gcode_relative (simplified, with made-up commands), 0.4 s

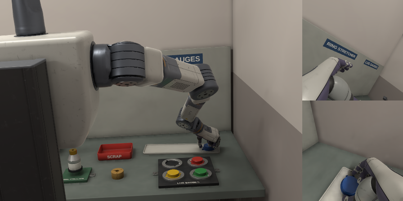R 654 -511 24, 44 0 -90, 1 -100 1, 38, tips 15 10 124, 15 83 126, 6 43 74, -10 40 66, -22 40 59. L 617 67 346, 5 -98 -20, -94 3 -34, 96, tips 15 12 123, 21 -106 124, 4 -106 125, -13 -107 122, -28 -104 102. Base. Camera -833 -310 654, 96 3 -26, 1 -100 -6

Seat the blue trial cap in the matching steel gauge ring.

T1 G91 G1 X0.0 Y0.0 Z0.0 A0.0 B0.0 C0.0 S12.4
T1 M100 (thumb) 0.1 9.5 0.2
T1 M100 (index) -0.1 -12.6 -0.3
